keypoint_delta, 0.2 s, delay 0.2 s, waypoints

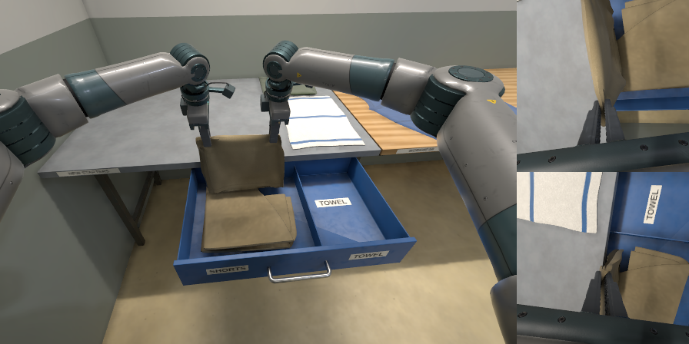R 47 420 642, -3 96 26, 10 26 -96, 8. L -161 419 619, -3 96 26, 10 26 -96, 9. Base. Head -7 41. Camera 1304, 0 66 75, 100 0 0

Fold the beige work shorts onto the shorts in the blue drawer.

R505513472500500496499498505 L504513472500499506500501497 B500500500 E499502
